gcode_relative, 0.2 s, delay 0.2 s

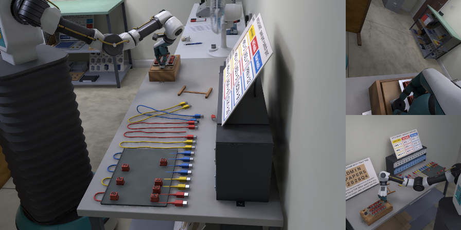R 561 -289 938, 0 0 -100, 9 100 0, 11, tips 15 28 124, 15 62 125, 7 44 65, -10 42 57, -22 41 52. Base. Camera -581 -1591 1570, 59 65 -48, 71 -70 -7

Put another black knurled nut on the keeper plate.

G91 G1 X-0.6 Y0.1 Z-1.5 A0.0 B0.0 C0.0 S0.0
